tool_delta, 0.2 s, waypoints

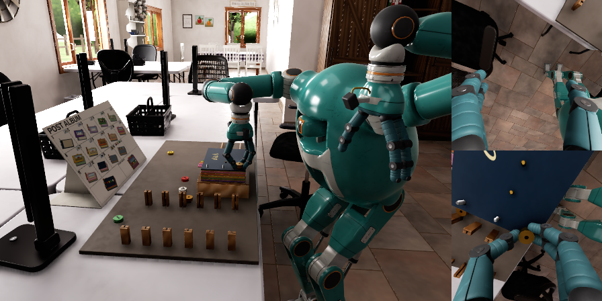R 50 408 950, 1 100 -1, 89 0 45, 13, tips 0 -18 144, 12 10 144, -12 14 147. L 281 222 555, 0 100 0, -35 0 94, 126, tips 0 75 145, 12 -74 147, -12 -74 147. Base. Camera 1275, 0 35 94, 100 -1 0

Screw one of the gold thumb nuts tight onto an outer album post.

R500500499500500535487t500530483i500483492m500470484 L500500500 B500500500
